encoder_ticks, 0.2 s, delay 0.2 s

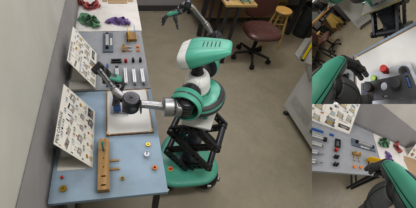R joints 126 93 -71 105 -87 98 -168, 404 -460 328, 0 1 -100, 100 0 0, 96, tips 15 -12 123, 21 106 124, 4 106 125, -13 107 122, -28 104 102. L joints 104 30 -89 62 128 -102 -100, 536 130 125, 0 0 -100, 74 68 0, 35, tips 15 -22 124, 24 -72 125, 7 -72 125, -10 -40 66, -22 -40 58. Torso joints 197. Base. Camera -90 1158 1286, 22 -64 -73, -92 -38 6
3485,3107,1245,3241,1059,3163,140,96,15,-12,123,21,106,124,4,106,125,-13,107,122,-28,104,102,3236,2385,1030,2750,3509,885,910,35,15,-22,124,24,-72,125,7,-72,125,-10,-40,66,-22,-40,58,197,0,0,2048

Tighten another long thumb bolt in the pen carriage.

3484,3107,1245,3240,1059,3162,139,96,15,-12,123,21,106,124,4,106,125,-13,107,122,-28,104,102,3231,2368,1032,2735,3503,891,910,35,15,-22,124,24,-72,125,7,-72,125,-10,-40,65,-21,-39,59,197,0,0,2048
